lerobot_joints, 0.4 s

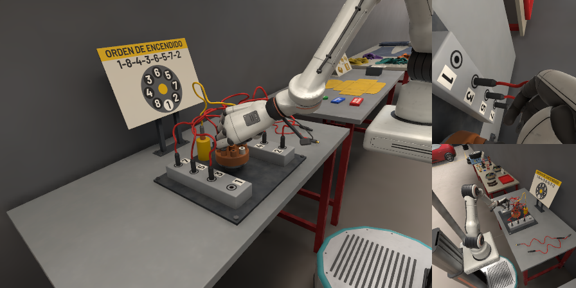R joints -61 29 115 -123 44 67, 516 460 967, 69 -33 -64, 43 90 0, 16, tips 25 40 155, 25 92 157, 9 62 106, -14 57 94, -30 56 85. Torso joints 587. Base. Camera 40 1052 1328, 61 -67 -43, -76 -65 -7
{"j1.pos": -60.7, "j2.pos": 29.4, "j3.pos": 115.4, "j4.pos": -123.3, "j5.pos": 43.9, "j6.pos": 66.8, "grip.pos": 11, "thumb_x.pos": 24.8, "thumb_y.pos": 40.4, "thumb_z.pos": 155.0, "index_x.pos": 24.6, "index_y.pos": 92.5, "index_z.pos": 156.8, "middle_x.pos": 8.7, "middle_y.pos": 62.0, "middle_z.pos": 105.7, "ring_x.pos": -14.1, "ring_y.pos": 57.0, "ring_z.pos": 93.6, "little_x.pos": -30.3, "little_y.pos": 55.5, "little_z.pos": 85.1, "t1.pos": 587.4, "forward.pos": 0.0, "left.pos": 0.0, "turn_left.pos": 0.0}

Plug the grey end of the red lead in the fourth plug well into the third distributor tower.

{"j1.pos": -64.8, "j2.pos": 12.5, "j3.pos": 126.5, "j4.pos": -117.7, "j5.pos": 48.1, "j6.pos": 72.0, "grip.pos": 11, "thumb_x.pos": 24.8, "thumb_y.pos": 40.3, "thumb_z.pos": 155.0, "index_x.pos": 24.4, "index_y.pos": 92.4, "index_z.pos": 156.7, "middle_x.pos": 8.5, "middle_y.pos": 61.8, "middle_z.pos": 106.4, "ring_x.pos": -14.2, "ring_y.pos": 57.3, "ring_z.pos": 92.8, "little_x.pos": -29.9, "little_y.pos": 55.5, "little_z.pos": 84.9, "t1.pos": 587.5, "forward.pos": 0.0, "left.pos": 0.0, "turn_left.pos": 0.0}
